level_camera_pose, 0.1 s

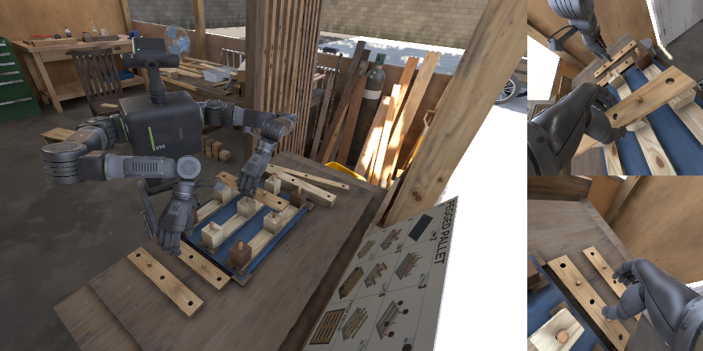R -206 604 497, 0 100 1, -27 1 -96, 60, tips 14 9 125, 21 84 125, 4 85 126, -12 85 122, -27 87 109. L -22 564 716, 0 100 0, 59 0 81, 45, tips 15 -18 124, 21 -77 125, 4 -77 125, -13 -77 121, -28 -73 109. Base. Camera 726, 3 58 82, 100 -5 0
R448651374500600501473501404060t500500500i500500500m500500500r500500500l500500500 L494641429500600500559500581045t500500500i500500500m500500500r500500500l500500500 B500500500

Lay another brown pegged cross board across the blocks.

R442658366500600501455500411060m500499500 L491643429500600500563500578030t501476494i500512498m499507499r500503499
